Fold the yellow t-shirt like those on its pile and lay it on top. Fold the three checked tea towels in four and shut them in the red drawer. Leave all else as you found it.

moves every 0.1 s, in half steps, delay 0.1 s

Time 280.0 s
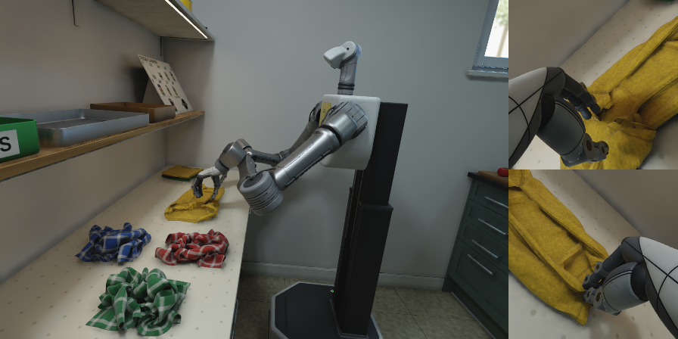C515 R458622605497600499401497487000t519550633i528560637m507547631r489552631e557593656 L454611534496600501597504476042t514479634i525420636m507420635r489420631e508571443

Rt504533481
Rt504533481
Rt504533481
Rt504532481
Rt504532481
Rt504533481
Rt504533481 Lt500499500i500502500m500502500r500502500
Rt504533481 L504506500t500498500i500501500m500501500
Rt504532481 L508514503t501491499i500505499m500503499e500502504
Rt504532481 L510522507t500501500i501500500m500501500
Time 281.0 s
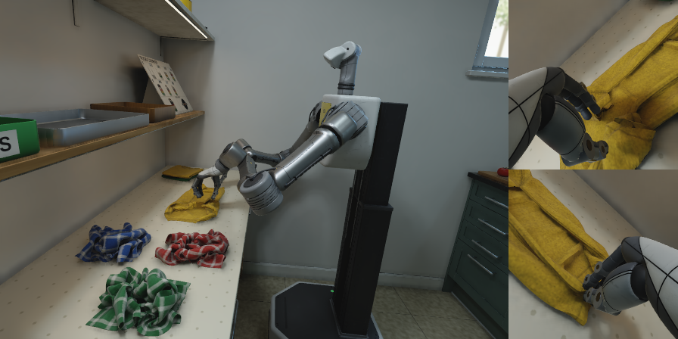C515 R458622605497600499401497487000t519550633i528560637m507547631r489552631e557593656 L454611534496600501597504476040t514478634i525421635m507422635r489421631e509572443

Rt504533481 L510526508t500495500i500504500m500503500
Rt504533481 L512528508t499503501i500499501m500499501
Rt504533481 L512526508499500503500m500499500
Rt504532481 L511522504i500498500
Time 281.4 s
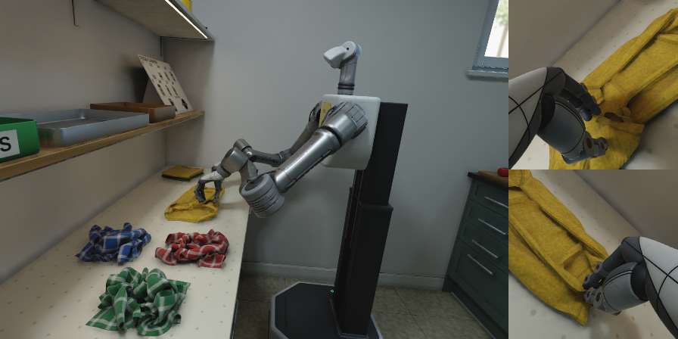C515 R458622605497600499401497487000t519550633i528560637m507547631r489552631e557593656 L456617536496600501597504476033t515474634i525424635m507424635r489422631e510574445

Rt504532481 L508514503
Rt504533481
Rt504533481
Rt504533481
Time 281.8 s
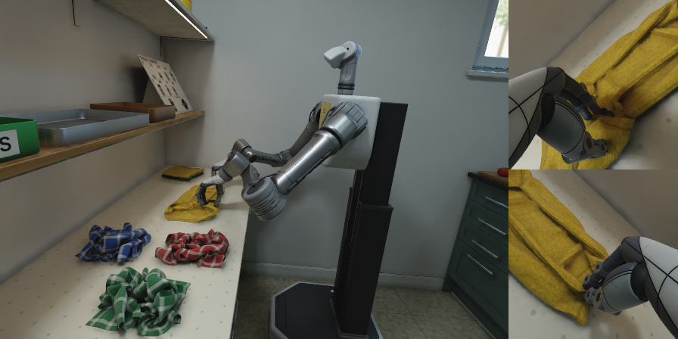C515 R458622605497600499401497487000t519550633i528560637m507547631r489552631e557593656 L457621537495600501597505476038t514476634i525422635m507422635r489422631e511577446

Rt504532481
Rt504532481 L502500499
Rt504533481 L502508499
Rt504533481 L500514500
Rt504533481 L500514500
Rt504532481 L502512499
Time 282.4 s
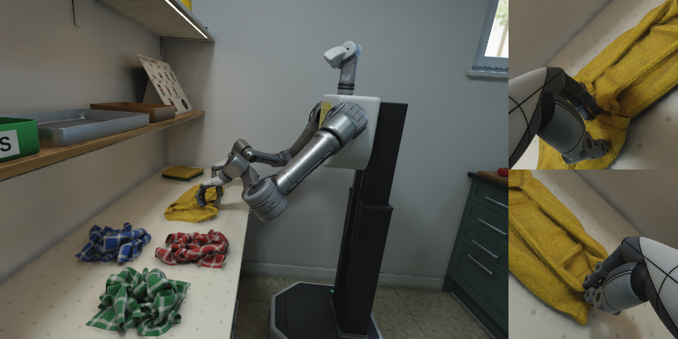C515 R458622605497600499401497487000t519550633i528560637m507547631r489552631e557593656 L457623537495600501597505476038t514476634i525422635m507422635r489422631e512577446

Rt504532481 L502508499
Rt504532481 L502504499
Rt504533481 L502502499
Rt504533481 L502502499
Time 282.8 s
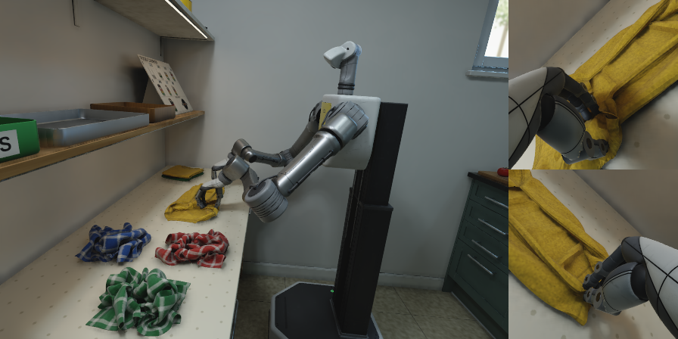C515 R458622605497600499401497487000t519550633i528560637m507547631r489552631e557593656 L457624537495600501597505476037t514476634i525423635m507422635r489422631e513578446

Rt504533481 L502504499
Rt504532481
Rt504532481
Rt504532481
Rt504533481
Rt504533481
Rt504533481 Lt500497500i500502500m500502500r500502500
